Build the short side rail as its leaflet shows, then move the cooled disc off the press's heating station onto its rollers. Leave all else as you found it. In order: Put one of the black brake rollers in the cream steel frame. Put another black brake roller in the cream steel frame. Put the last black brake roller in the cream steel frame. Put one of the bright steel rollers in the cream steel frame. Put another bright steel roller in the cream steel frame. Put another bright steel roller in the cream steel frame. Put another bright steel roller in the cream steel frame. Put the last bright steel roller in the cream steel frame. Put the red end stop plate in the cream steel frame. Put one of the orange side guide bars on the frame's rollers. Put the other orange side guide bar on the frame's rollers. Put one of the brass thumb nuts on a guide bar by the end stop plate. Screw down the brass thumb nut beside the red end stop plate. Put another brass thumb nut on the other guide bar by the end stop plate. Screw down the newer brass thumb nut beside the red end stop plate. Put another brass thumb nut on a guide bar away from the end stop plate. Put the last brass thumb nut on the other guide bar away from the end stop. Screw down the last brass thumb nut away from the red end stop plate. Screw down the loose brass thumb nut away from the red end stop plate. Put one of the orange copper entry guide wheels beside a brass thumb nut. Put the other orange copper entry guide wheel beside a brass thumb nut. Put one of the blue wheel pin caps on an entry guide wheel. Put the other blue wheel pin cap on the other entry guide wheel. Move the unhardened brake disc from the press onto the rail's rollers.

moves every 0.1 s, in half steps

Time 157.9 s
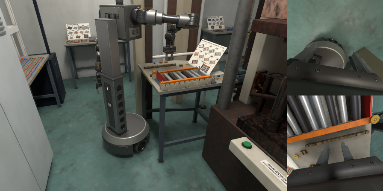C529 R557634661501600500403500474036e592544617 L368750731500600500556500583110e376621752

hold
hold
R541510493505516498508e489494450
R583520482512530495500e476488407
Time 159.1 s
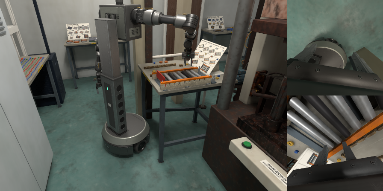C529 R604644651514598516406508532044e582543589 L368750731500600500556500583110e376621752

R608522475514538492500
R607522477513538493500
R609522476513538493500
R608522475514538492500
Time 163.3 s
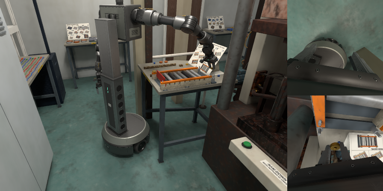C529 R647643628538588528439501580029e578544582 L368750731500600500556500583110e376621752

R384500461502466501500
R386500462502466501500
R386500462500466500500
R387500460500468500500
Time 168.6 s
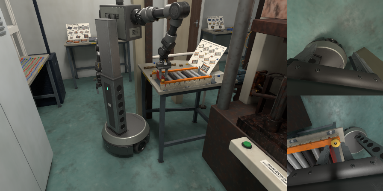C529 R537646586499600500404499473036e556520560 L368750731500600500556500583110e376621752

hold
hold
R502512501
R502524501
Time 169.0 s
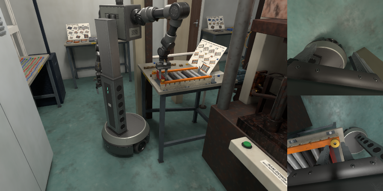C529 R536647586500600500404500473036e557522560 L368750731500600500556500583110e376621752

R500528500
R500526500
R498522499
R497516501
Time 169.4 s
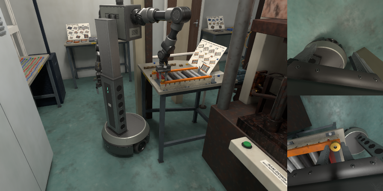C529 R536652586500600500404500473036e560527562 L368750731500600500556500583110e376621752

R500510500
hold
hold
hold
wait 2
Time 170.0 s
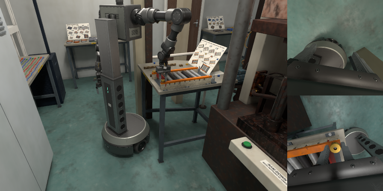C529 R536654586500600500404500473036e560529562 L368750731500600500556500583110e376621752

R498498499
hold
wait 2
R500500500500540500486
R500500500500580500500
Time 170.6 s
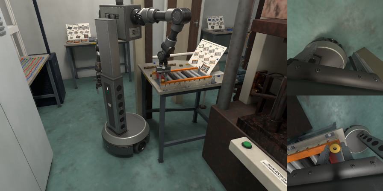C529 R536654586500600500400500491030e560529562 L368750731500600500556500583110e376621752

R500500500500598500500
R500500500500598500500
R500500500500602500500e496498495
R500500500500600500500
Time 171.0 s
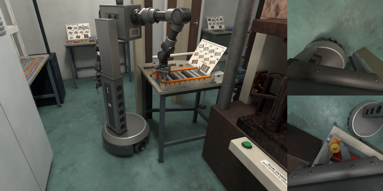C529 R536654586500600500419500559029e560529562 L368750731500600500556500583110e376621752

R497500501500600500490
R497500501500600500500
R497500501500602500500
R497500501500586500510
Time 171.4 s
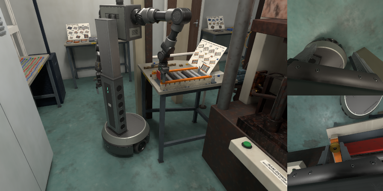C529 R537654586500600500477500597029e560529562 L368750731500600500556500583110e376621752

R497500501500510500506
R497500501500428500500
R500500500500386500500e496498495
R502500501500378500500
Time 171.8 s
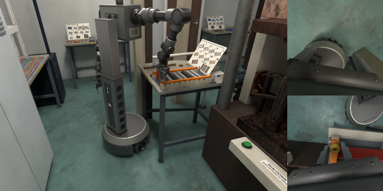C529 R536654586500600500435500576035e560529562 L368750731500600500556500583110e376621752

R502500501500376500500
R498500499500376500500
R500500500500376500500
R500500500500394500487
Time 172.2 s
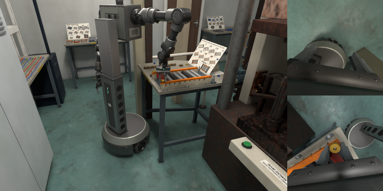C529 R536654586500600500400500498035e560529562 L368750731500600500556500583110e376621752

R499500502500474500500
R500500500500564500500
R500500500500614500500e496498495
R500500500500624500500
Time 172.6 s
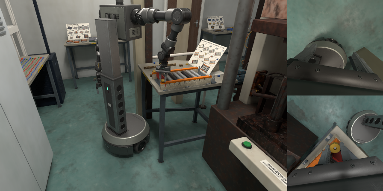C529 R536654586500600500408500540029e560529562 L368750731500600500556500583110e376621752

R498498499500624500500
R498498499500624500500
R497498501499622502490
R497498501499608502510
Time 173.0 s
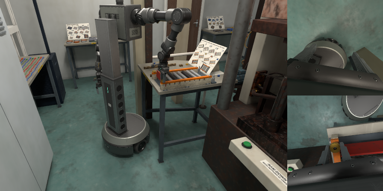C529 R537654586500600500473500596029e560529562 L368750731500600500556500583110e376621752

R497498501500526500506
R497498501500434500500e494498494
R500500500500386500500
R502500501500376500500
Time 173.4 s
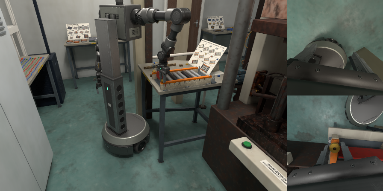C529 R536653586500600500434500575035e560529561 L368750731500600500556500583110e376621752

R500500500500376500500
R500500500500378500500
R500500500500376500500
R500500500500392500487
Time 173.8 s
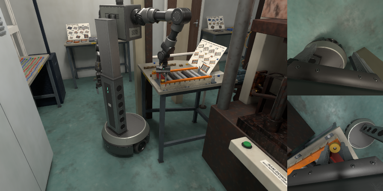C529 R536654586500600500400500497035e560529562 L368750731500600500556500583110e376621752

R500500500500476500500
R500500500500566500500
R500500500500612500500e496498495
R500500500500624500500
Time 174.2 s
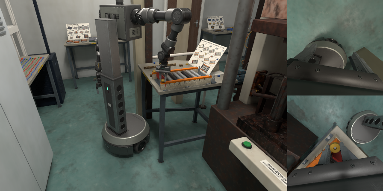C529 R536654586500600500408500539029e560529562 L368750731500600500556500583110e376621752

R498500499500626500491
R498500499500626500500
R497500501500624500500
R497500501500614500500
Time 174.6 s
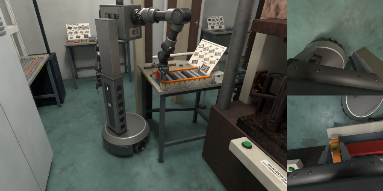C529 R537654586500600500473500596029e560528562 L368750731500600500556500583110e376621752

R497500501500574500500
hold
hold
hold
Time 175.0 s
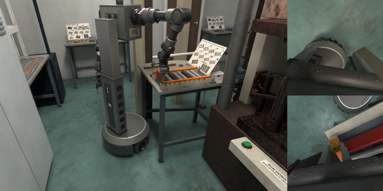C529 R537654586500600500496500600029e560529562 L368750731500600500556500583110e376621752

R497500501500450500510e494500494
R497500501500402500506
R497500501500376500500
R497500501500376500500
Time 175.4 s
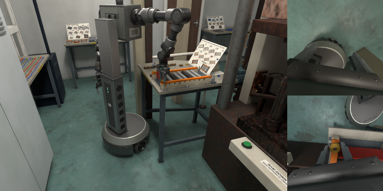C529 R536654586500600500435500576035e560529562 L368750731500600500556500583110e376621752

R500500500500374500500
R500500500500376500500
R502500501500376500500
R500500500500392500488
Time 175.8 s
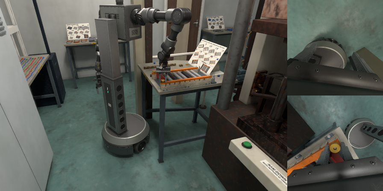C529 R536654586499600500400499498029e560529562 L368750731500600500556500583110e376621752

R500500500500474500500
R500500500500566500500e492500493
R500500500500614500500
R500500500500622500491
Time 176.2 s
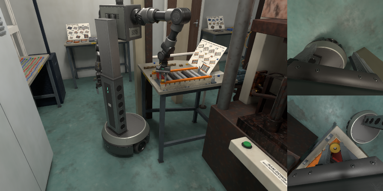C529 R536654586500600500408499540029e560529561 L368750731500600500556500583110e376621752

R500500500500624500500
R499498502500624500500
R497498501500624500500
R497498501500610500510
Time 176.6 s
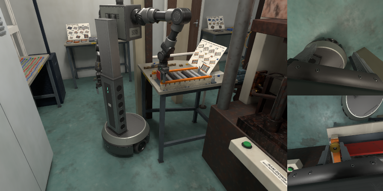C529 R536654586500600501473499596028e560529562 L368750731500600500556500583110e376621752

R497498501499526502506
R497498501500434500500
R499498502500388500500e498500499
R500500500500376500500
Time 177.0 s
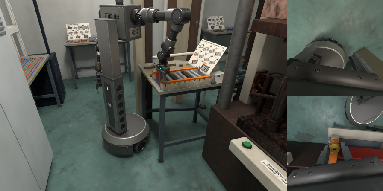C529 R536653586499600500435499576034e560529562 L368750731500600500556500583110e376621752

R503502499500374500500
R501502498500374500500
R500500500500376500500
R499498502501392498488e496498495
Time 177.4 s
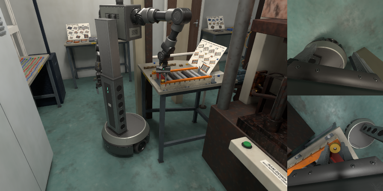C529 R536654586499600500400499498034e561529562 L368750731500600500556500583110e376621752

R499498502501474498500
R500500500500564500500
R500500500500614500500
R498500499500624500500
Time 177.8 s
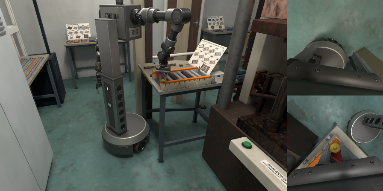C529 R536654586500600500409500540029e560529562 L368750731500600500556500583110e376621751

R498500499499624502491
R498500499499624502500
R497500501500624500500e496500495
R497500501500608500510
